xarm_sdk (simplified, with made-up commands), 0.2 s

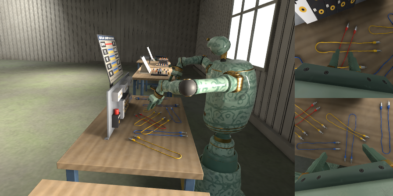R 387 -324 1068, 38 15 -91, 38 -93 1, 110. L 549 57 966, 40 -34 -85, -64 -77 1, 27. Base. Camera 494 1472 1429, 5 -96 -27, -100 -6 4
right.set_servo_cartesian([386.9, -323.9, 1067.8, 179.6, -24.1, 22.2])
right.set_gripper_position(850)
left.set_servo_cartesian([548.6, 57.2, 965.8, 179.6, -31.7, -39.3])
left.set_gripper_position(206)
base.move(0.0, 0.0, 0.0)

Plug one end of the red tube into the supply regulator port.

right.set_servo_cartesian([387.0, -323.8, 1067.7, 179.7, -24.2, 22.2])
left.set_servo_cartesian([575.7, 14.1, 951.1, 179.6, -33.5, -42.3])
